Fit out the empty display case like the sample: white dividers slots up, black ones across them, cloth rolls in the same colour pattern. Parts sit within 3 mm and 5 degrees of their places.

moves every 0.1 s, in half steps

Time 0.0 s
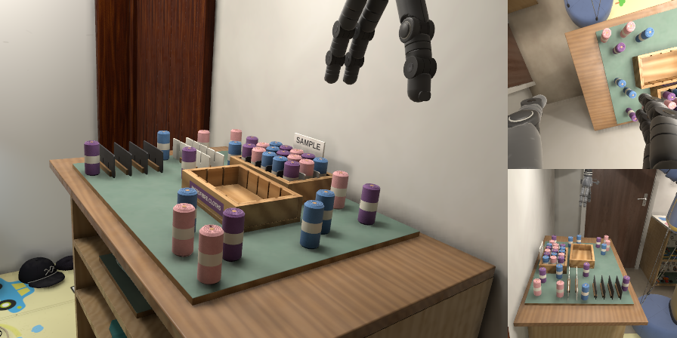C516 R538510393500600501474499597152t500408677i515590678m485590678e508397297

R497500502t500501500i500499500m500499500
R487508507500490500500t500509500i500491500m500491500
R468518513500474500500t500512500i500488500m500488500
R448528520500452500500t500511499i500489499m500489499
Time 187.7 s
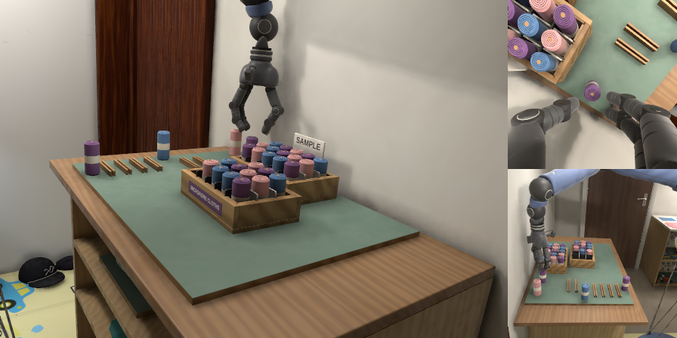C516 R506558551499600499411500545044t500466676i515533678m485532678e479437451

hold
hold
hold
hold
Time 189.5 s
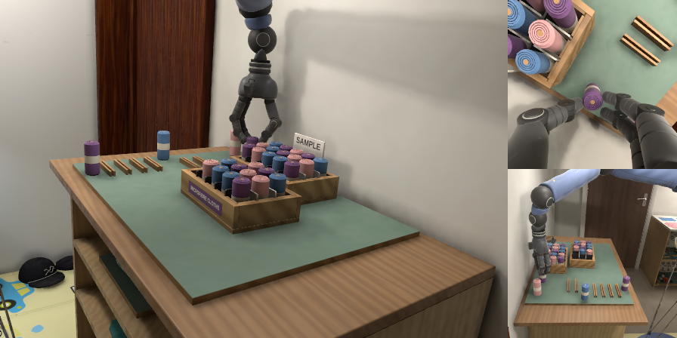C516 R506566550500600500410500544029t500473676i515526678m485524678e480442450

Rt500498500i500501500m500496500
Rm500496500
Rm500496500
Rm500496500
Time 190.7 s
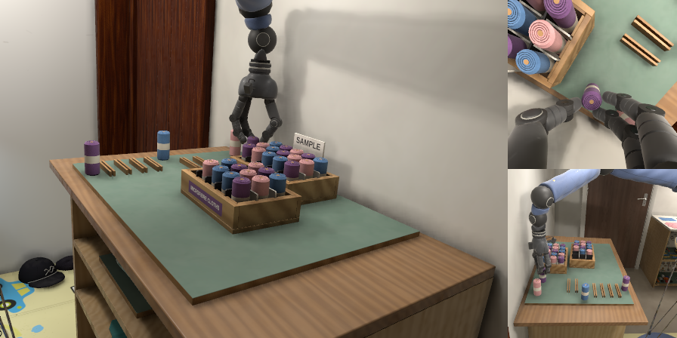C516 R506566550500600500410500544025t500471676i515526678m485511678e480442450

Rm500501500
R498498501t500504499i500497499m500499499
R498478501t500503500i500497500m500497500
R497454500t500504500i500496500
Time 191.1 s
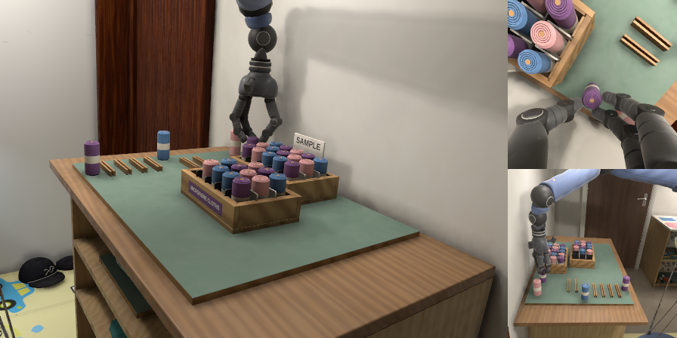C516 R506564550500600500410500544022t500473676i515525678m485509677e480440450

R496428491t500499500i500501500m500501500
R494412477t500502499i500499499m500500499e502442472
R495414455498502501500t500505498i500496498m500498498e506436454
R496430432t500507498i500494498m500496498e506428439
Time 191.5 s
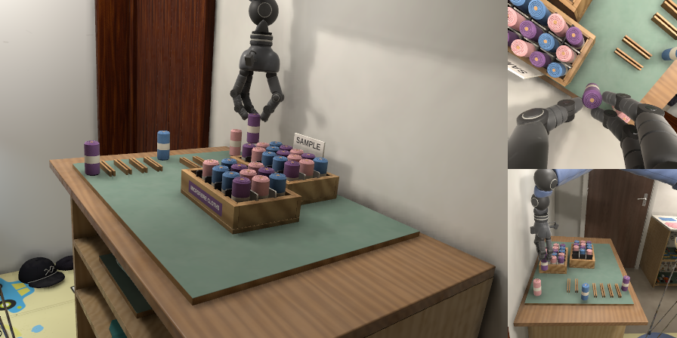C516 R505546544500600500410500545020t500474676i515525677m485508677e481428442

R495450413t500507498m500496498e507426424
R491470401498502504500i500493498e513450412
R492484393t500507498m500496499e518470404
R494494391e516480402
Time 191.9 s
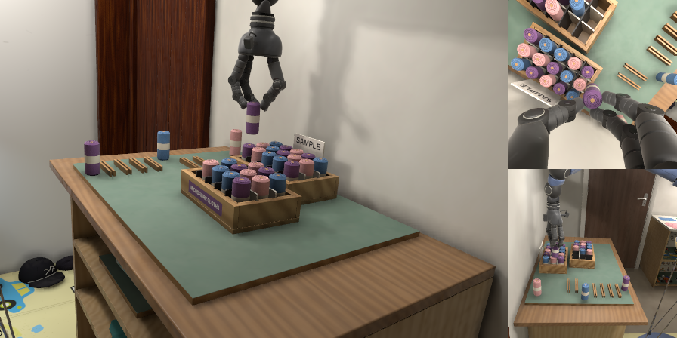C516 R504538523500600499411500545018t500475675i515525677m485506676e484416422

R493496390497502502500
R490494392i500492498
R489496395498502501500
R491500398e501490408
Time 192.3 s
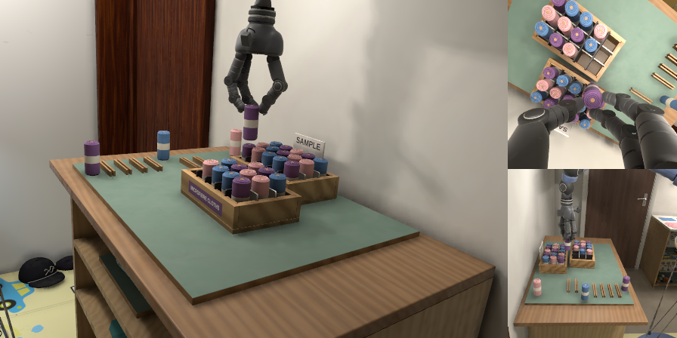C516 R503536499499600499412500547017t500475675i515525677m485505676e486413398

R492506410e499492422
R494512426e499500437
R494522457
R496528488
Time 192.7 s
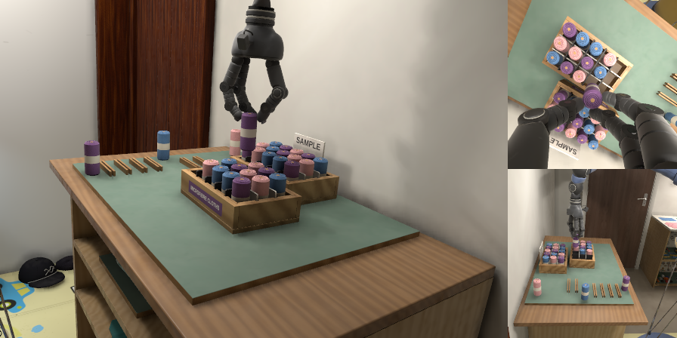C516 R502539482499600499412499547017t500475675i515525677m485505676e486413383

R498520501
R500506503498500501500
hold
hold
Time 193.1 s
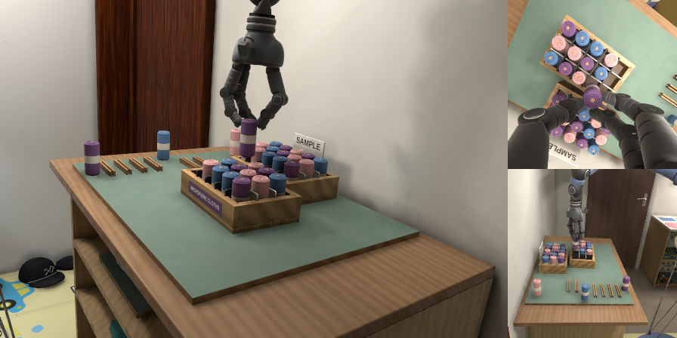C516 R502541482498600498412499547017t500475675i515525677m485505676e487415384

hold
hold
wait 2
R497500502
R495500503
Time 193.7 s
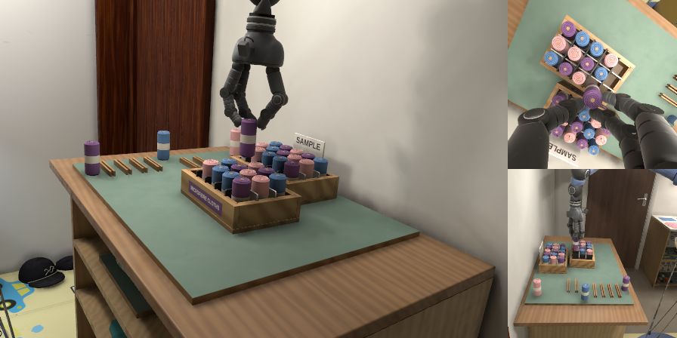C516 R502541482498600498412499547017t500475675i515525677m485505676e487415384

hold
hold
hold
R499508498497498500500
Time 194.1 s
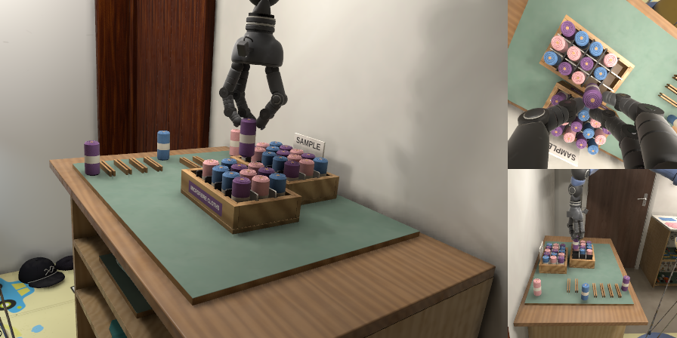C516 R502541482498600498412499547017t500475675i515525677m485505676e487415384

R499518496
R498528497497498500500
R497536500
R497544502
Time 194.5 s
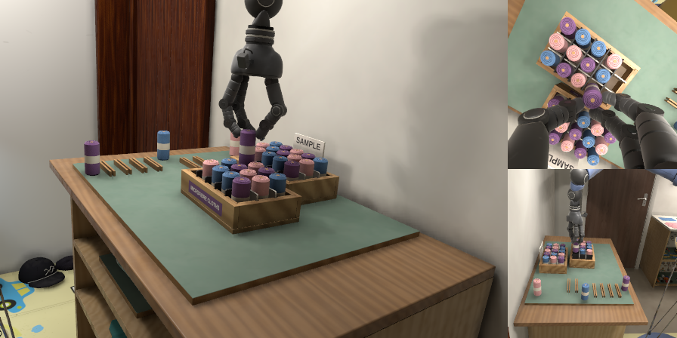C516 R502548482498600496411500545017t500475675i515525677m485505676e488418386

R497548502e506522505
R497548500
R497544500
R497534502
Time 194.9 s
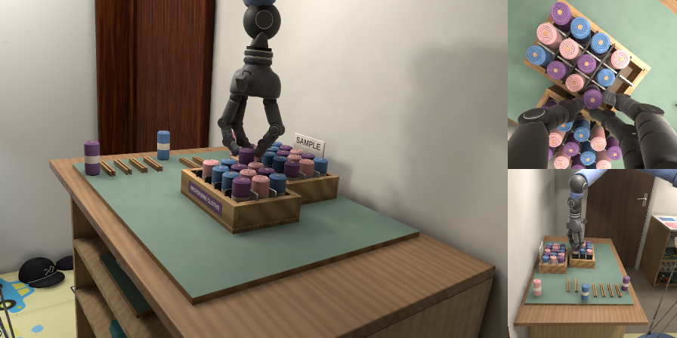C516 R502558481498600496411500545017t500475675i515525677m485505676e490424388

R497528502
R498520501
R498512501
R496508501
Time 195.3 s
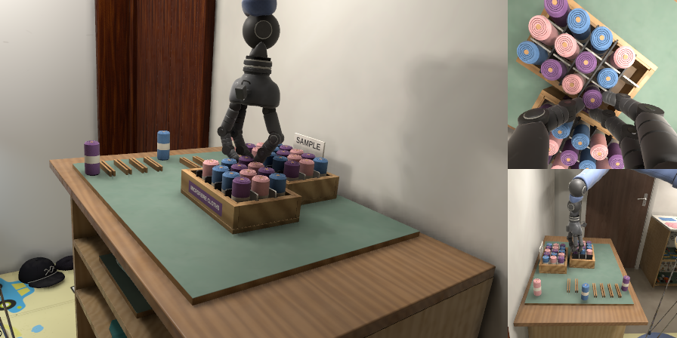C516 R502562482498600496411500545017t500475675i515525677m485505676e490428389

R496508501
hold
hold
R498504501
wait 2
Rt500505499i500493499m500499500
Rt500502500i500498500m500499500
Rt500499500i500501500m500501500
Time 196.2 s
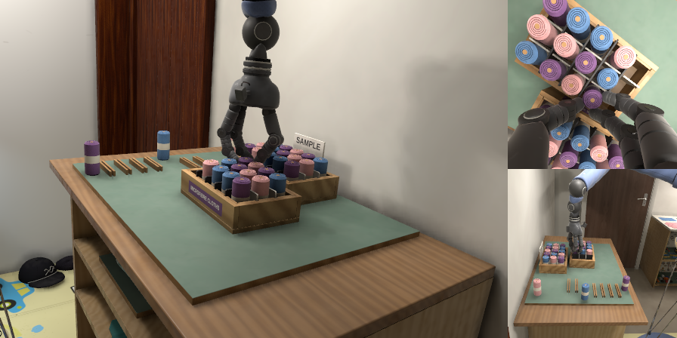C516 R502563481498600496411500545017t500475676i515525678m485505676e490428389

Rt500498500i500502500m500502500
Rt500497500i500503500m500504500
Rt500496500i500504500m500505500
Rt500491500i500509500m500519501
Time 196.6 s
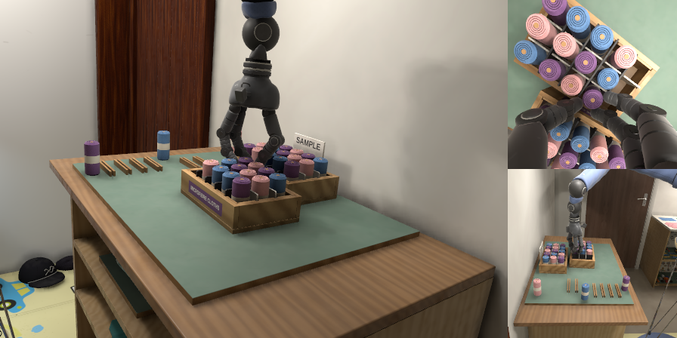C516 R502563481498600496411500545025t500471676i515529678m485509676e491428389

Rt500493500i500506500m500523501
Rt500497501i500502501m500520502
Rt500500501i500499500
Ri500499500m500505501
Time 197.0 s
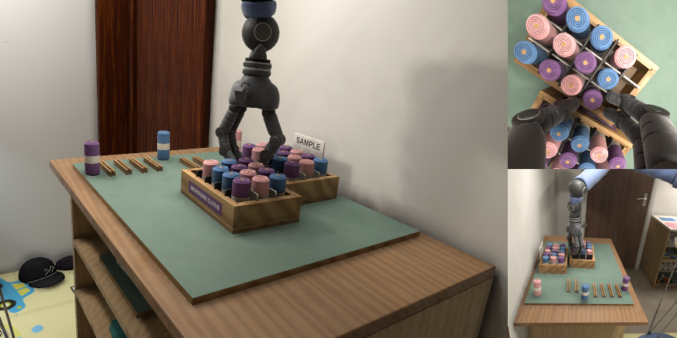C516 R502563481498600496411500545043t500466677i515532678m485531678e491428388

hold
hold
R497478502
R497458507
R494456536e493470525
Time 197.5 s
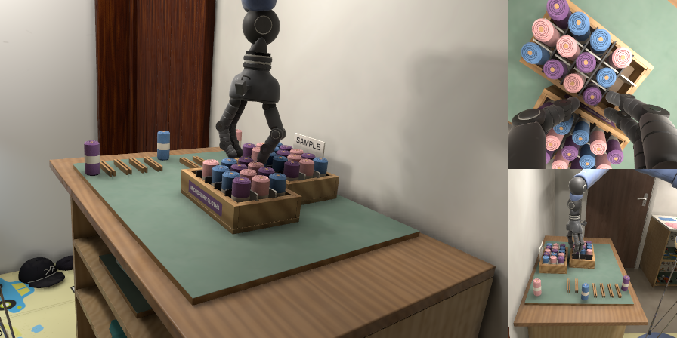C516 R502559482498600496411500545043t500466677i515532678m485532678e490426388

R491468570e495478558
R489484596500498500500e496494581
R488496604e495504589
R488500607502498499500e492506592
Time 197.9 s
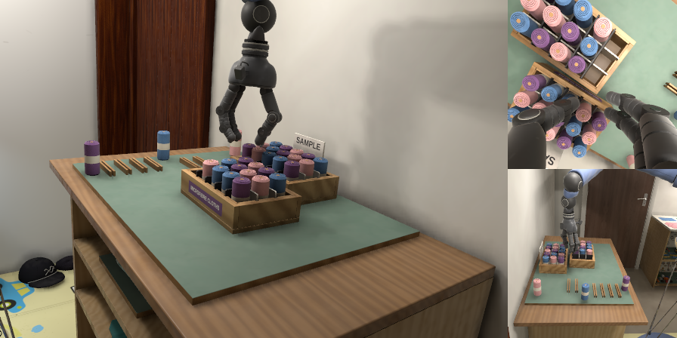C516 R500554501498600496411500545043t500466677i515532678m485532678e489424405

R488500607503496498500
R488500604
R487500605502498499500
R488500607502498499500e475506596
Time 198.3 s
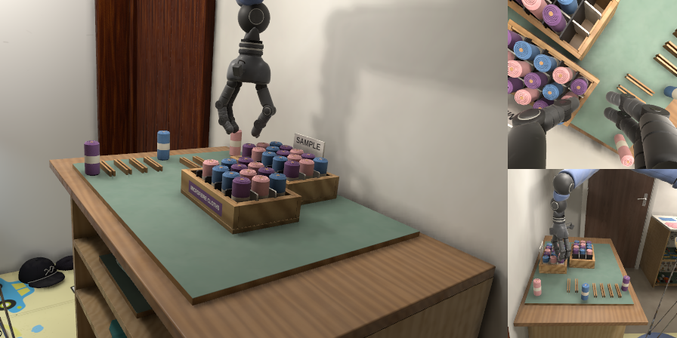C516 R498554524498600498410500543043t500466677i515532678m485532678e486427426

R488500607503496498500
R488500607
R487500603503498498500
R488500604
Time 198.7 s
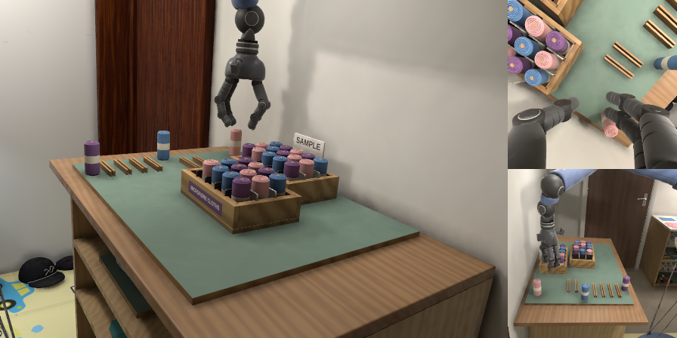C516 R495554548499600499409499541043t500466677i515532678m485532678e479430448

R489500601502498499500
R487508593e452516591
R490514576
R494520543
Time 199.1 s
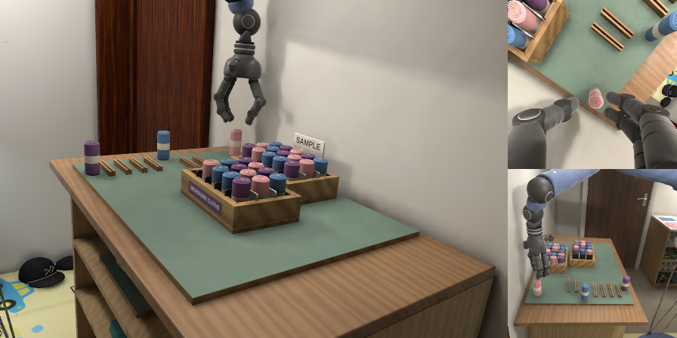C516 R493555569499600499408499540043t500466677i515532678m485532678e469434467

R497526517
R500518500503500498500
hold
hold
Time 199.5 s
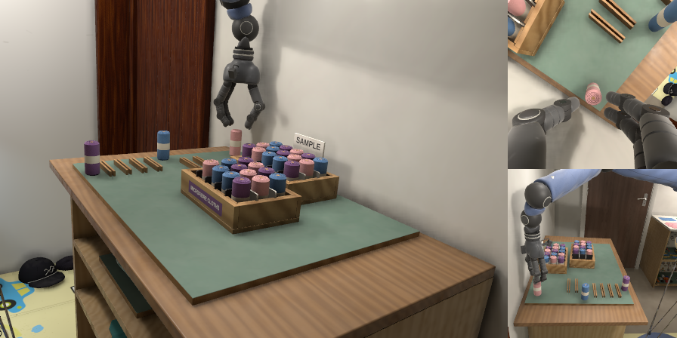C516 R493558571500600500408500540043t500466677i515532678m485532678e468437469

hold
R497502500
hold
hold
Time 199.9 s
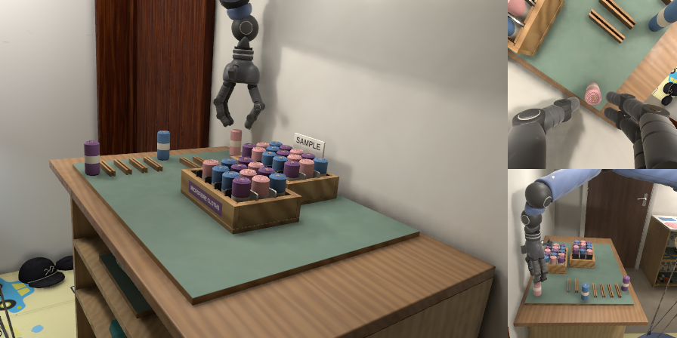C516 R493558571500600500408500540043t500466677i515532678m485532678e468437469

hold
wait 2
R498500497
hold
hold
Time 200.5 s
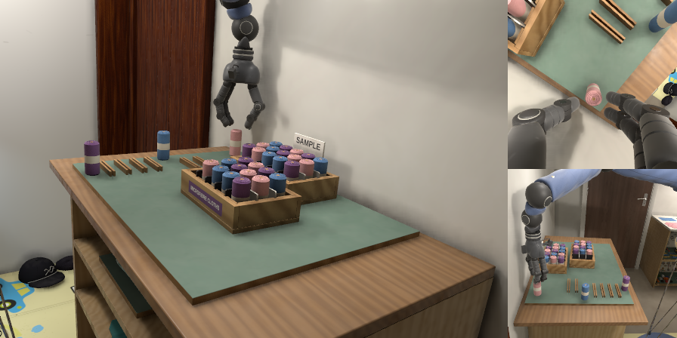C516 R493558570500600500408500540043t500466677i515532678m485532678e469437469

hold
R497516495t500505500i500495500m500495500
R495532493499498498500
R498534497t500505500i500495500m500495500
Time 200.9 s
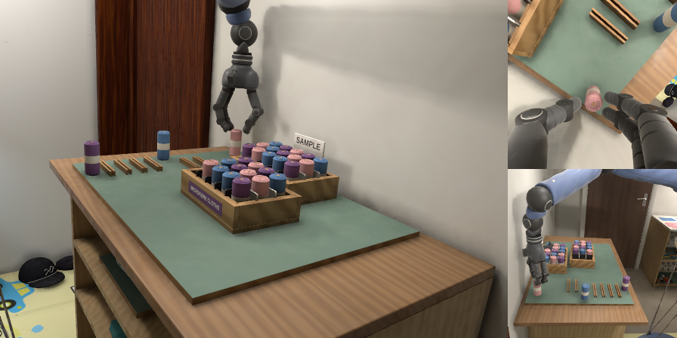C516 R493563570500600500408500539035t500471677i515529678m485528678e469439469

R499524498t500505500i500495500m500495500
R499514498t500505500i500495500m500495500
R497506500t500505500i500495500m500495500
Rt500505500i500495500m500498500
Rt500499500i500495500m500500499
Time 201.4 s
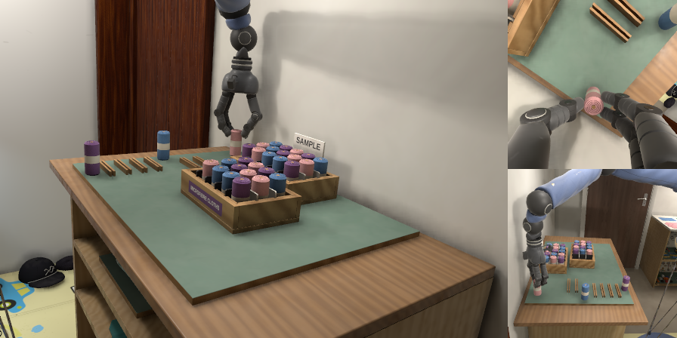C516 R493565570500600500408500539026t500475677i515523678m485524679e469441469

Rt500503499i500499499m500497499
Rt500507497i500497498m500494498
Rt500509497i500497498m500493498
R497498500i500495499
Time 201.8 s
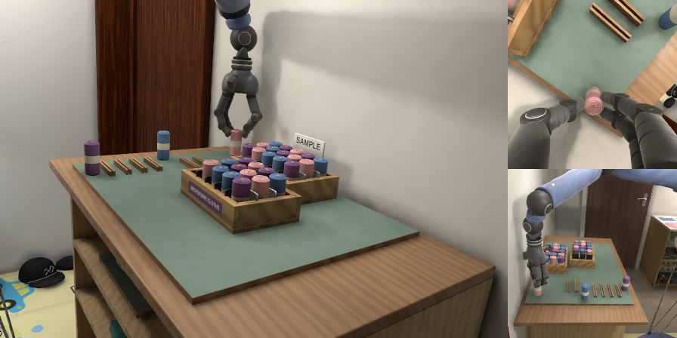C516 R493565570500600500408500539025t500476676i515523678m485524678e469441469

R499480498
R498460494500498500500i500495499
R497444478500492500500
R496434456498488501500m500493498
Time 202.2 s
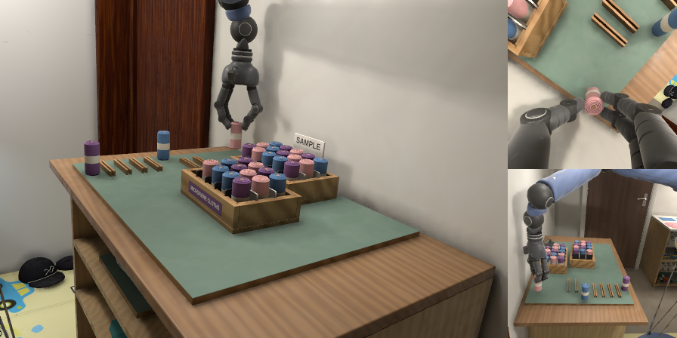C516 R493558568500600500407500536024t500476676i515523678m485524678e470435466

R495442430498484501500t500508497i500494498e525440435
R493456414501480502500t500509497m500492498e531440419
R492470405500476503500i500493498m500491498
R492478403498474501500t500509497
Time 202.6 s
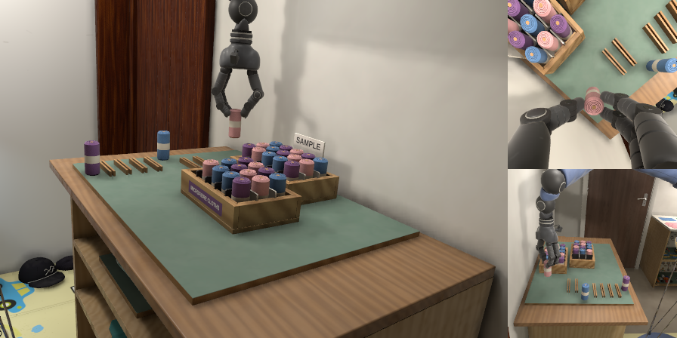C516 R492547550500600500402500522024t500476676i515522678m485523678e477422448

R494482401498474501500
R493482400500472503500
R489484402500472503500e515460414
R492484403498472501500
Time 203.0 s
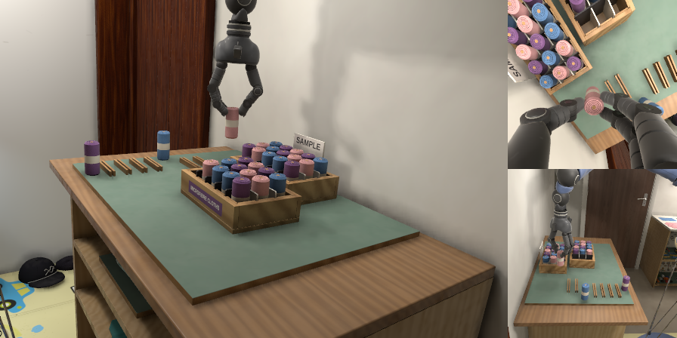C516 R490543528500600501400500501024t500476676i515522678m485523678e482414427

R492484403498472501500
R492484405497474502500
R490484404497476502500
R490484404498478501500e497468414
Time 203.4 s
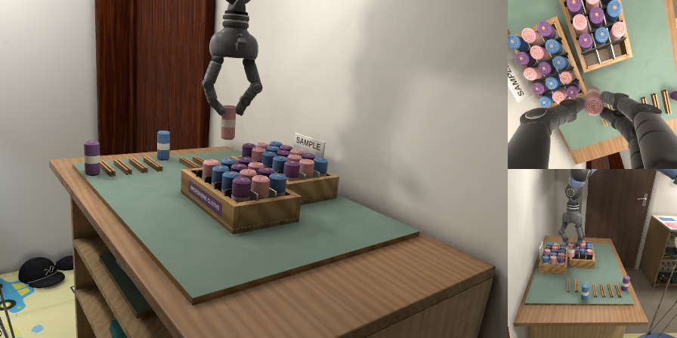C516 R489539506500600500402500481024t500476676i515522678m485523678e483407407

R493486407498482501500e496470415
R492490413498486501500e495478420
R493500424498490501500e496488429
R493508439e498498442
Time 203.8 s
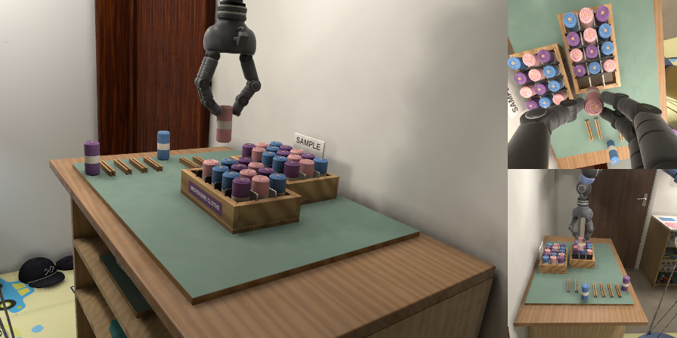C516 R488537486500600500405500470024t500476676i515522678m485523678e482402389

R496518466e502506472
R497524492498500501500
R498516504
R497506502
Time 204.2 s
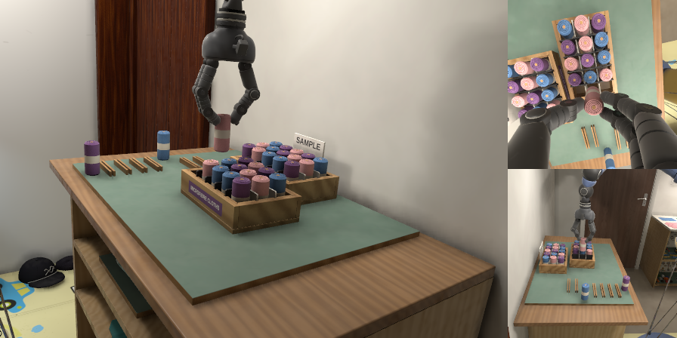C516 R488541482499600499405499469024t500476676i515522678m485523678e483404386

hold
hold
R498500501
hold
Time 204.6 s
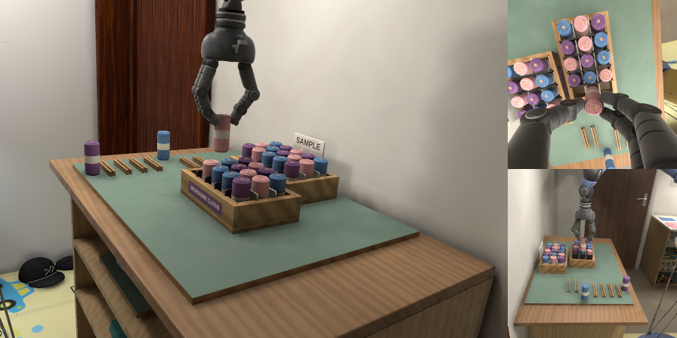C516 R487541481499600499405499469024t500476676i515522678m485523678e483404385

hold
hold
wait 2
R498500504
R496500505
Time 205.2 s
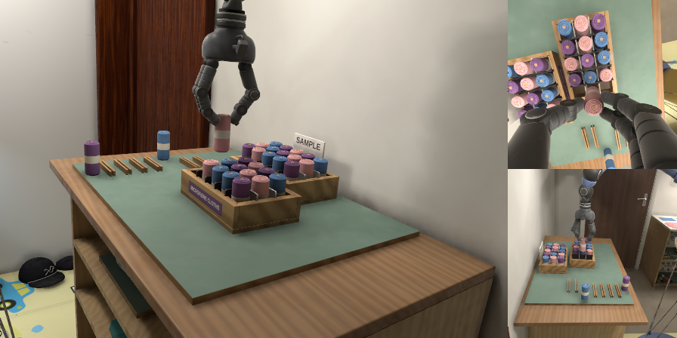C516 R488541482499600499405499469024t500476676i515522678m485523678e483404386

hold
hold
hold
R501506494501498502500
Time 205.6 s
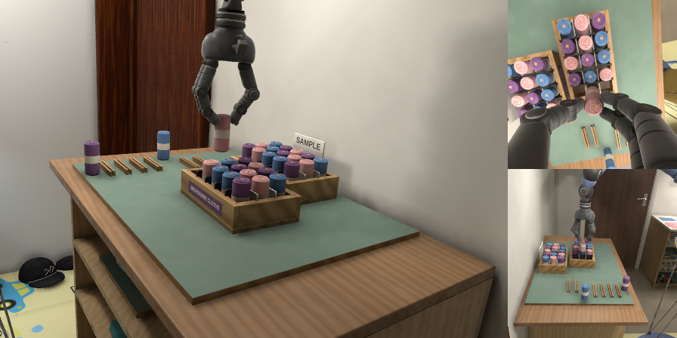C516 R487541482499600499405499469024t500476676i515522678m485523678e483404386

R503510490501496502500
R503514493
R500518500
R498526501
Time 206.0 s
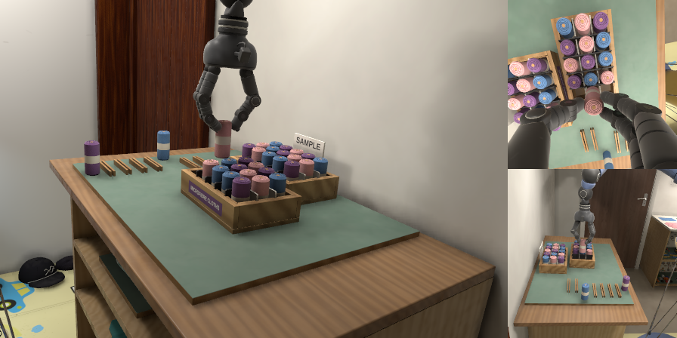C516 R488544481498600500405498468024t500476676i515522678m485523678e484407385

R498534501
R497544500
R497550500e510528507
R497550500e509526506
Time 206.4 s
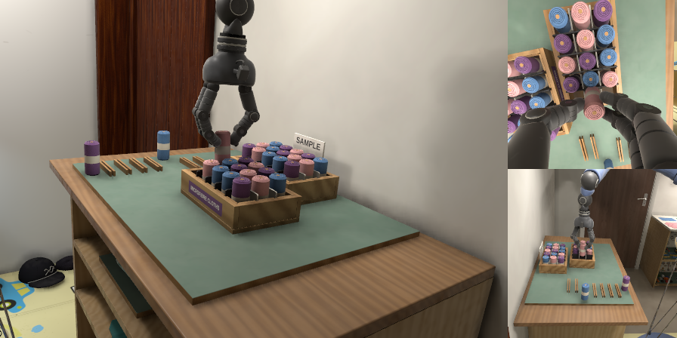C516 R488553481498600500405498467023t500477676i515521677m485524678e486412386

R498550501e509526506
R498542501
R499534498t500508498i500496499m500489497
R498526497
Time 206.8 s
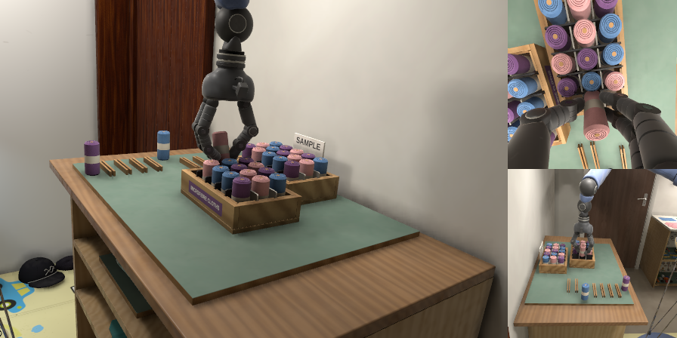C516 R488561481498600500405498467023t500477676i515520677m485525679e488417388

R498520497
R497516500
R497512500
R499508498
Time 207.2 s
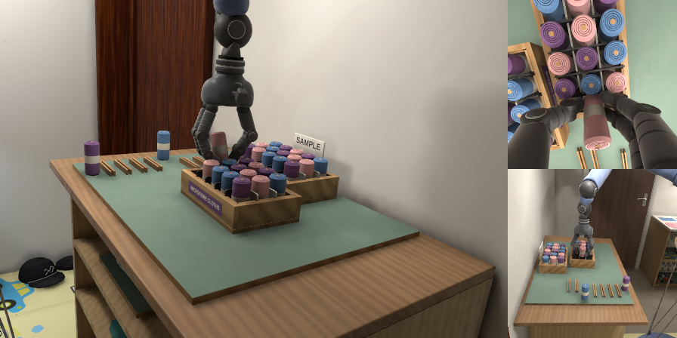C516 R488563481498600500405498467024t500476676i515520677m485524679e488419389

R499506498
hold
hold
hold
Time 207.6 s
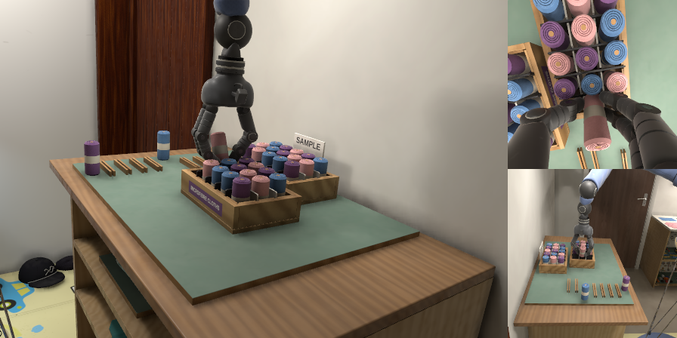C516 R488563481498600500405498467024t500476676i515520677m485524679e488419389

Rt500504498i500498499m500494498
Rt500499500i500499500m500499500
Rt500499500i500501500m500502500
Rt500498500i500503500m500503500
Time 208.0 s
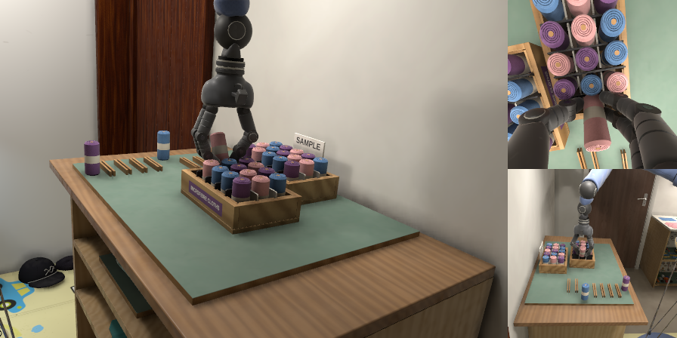C516 R488563481498600500405498467027t500475676i515521677m485526679e488420389

Rt500497500i500505500m500504500
Rt500492500i500510500m500507499
Rt500490501i500509501m500508500
Rt500490501
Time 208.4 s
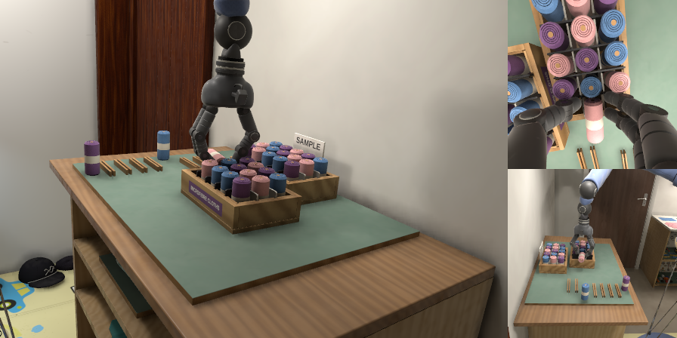C516 R488563480498600500405498468041t500468676i515530678m485533678e488420389

Rt500492501m500501500
Rt500494500
Ri500501500
Rt500497501
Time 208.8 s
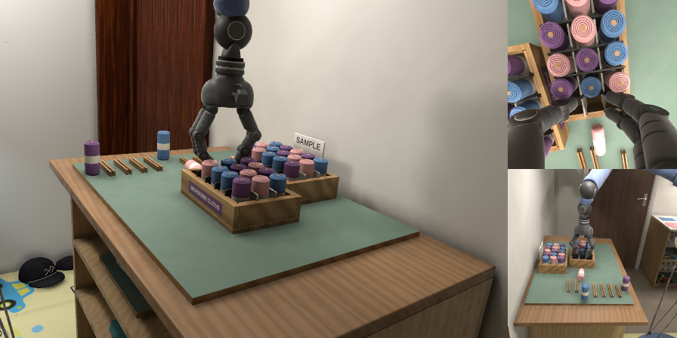C516 R488563481499600500405499468047t500463676i515532678m485533678e488420389

hold
Rt500499501
Rt500500501
hold
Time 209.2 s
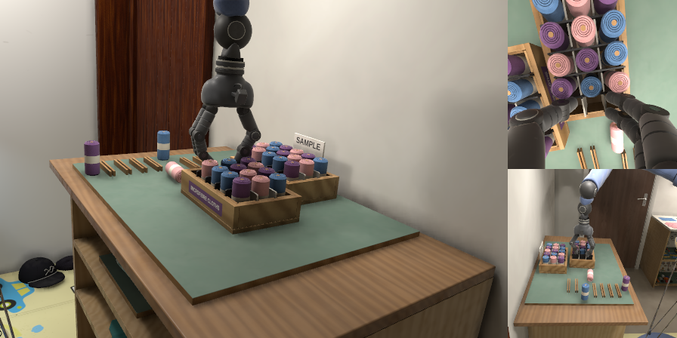C516 R488563481499600500405499468047t500463677i515532678m485533678e488419389

Rt500501501
Rt500501500
hold
Rt500501500
